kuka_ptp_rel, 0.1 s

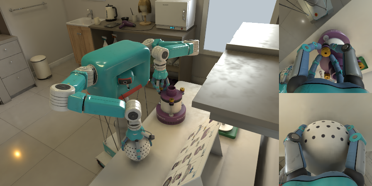R joints 96 72 -94 101 -77 75 -7, 484 -317 73, 1 0 -100, -61 -79 0, 112, tips 0 -64 124, 63 0 123, 0 62 124, -62 0 124. L joints 98 32 -61 109 -79 99 -152, 351 25 173, 1 -1 -100, -33 94 -2, 34, tips 0 24 123, 23 0 123, 0 -23 123, -23 0 123. Torso joints 345. Base. Camera 961 -734 783, -60 58 -55, 72 69 -6

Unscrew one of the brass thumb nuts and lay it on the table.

R: GRIP(97.2)
R: SET_thumb({thumb_x 0.0, thumb_y -3.4, thumb_z 1.4})
R: SET_index({index_x 4.0, index_y -0.5, index_z 3.0})
R: SET_middle({middle_x 0.0, middle_y 4.0, middle_z 3.0})
R: SET_ring({ring_x -4.0, ring_y -0.5, ring_z 2.5})
L: GRIP(32.7)
L: SET_thumb({thumb_x 0.0, thumb_y -1.9, thumb_z 0.0})
L: SET_index({index_x -1.7, index_y 0.0, index_z -0.1})
L: SET_middle({middle_x 0.0, middle_y 1.6, middle_z -0.1})
L: SET_ring({ring_x 1.5, ring_y 0.0, ring_z -0.1})
